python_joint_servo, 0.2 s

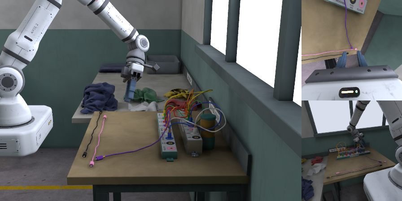R joints -20 27 109 -29 69 21, 495 51 1054, -16 -54 -83, 31 -82 47, 33. Torso joints 569. Camera 532 -1305 1420, 3 96 -27, 100 -3 0
arm.servo_j([-0.347, 0.473, 1.896, -0.502, 1.204, 0.361])
arm.gripper.move(0.033)
torso.move(0.569)

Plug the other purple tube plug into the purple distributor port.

arm.servo_j([-0.241, 0.561, 1.923, -0.432, 1.300, 0.150])
